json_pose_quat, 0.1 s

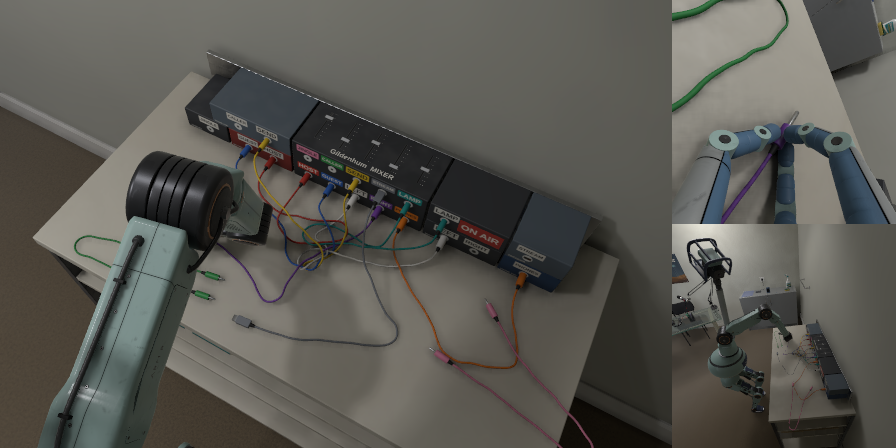R 455 325 16, -4 82 -57, 85 32 41, 9, tips 0 -13 145, 8 4 144, -12 10 146. Base. Camera 63 -262 1046, 46 24 -86, 48 -88 2
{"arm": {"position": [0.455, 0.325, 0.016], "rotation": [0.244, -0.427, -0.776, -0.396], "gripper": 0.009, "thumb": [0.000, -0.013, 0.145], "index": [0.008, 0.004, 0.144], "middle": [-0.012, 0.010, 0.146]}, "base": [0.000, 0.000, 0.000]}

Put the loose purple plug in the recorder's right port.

{"arm": {"position": [0.455, 0.324, 0.025], "rotation": [0.242, -0.426, -0.776, -0.396], "gripper": 0.000, "thumb": [0.000, -0.012, 0.144], "index": [0.007, 0.004, 0.143], "middle": [-0.008, 0.004, 0.144]}}
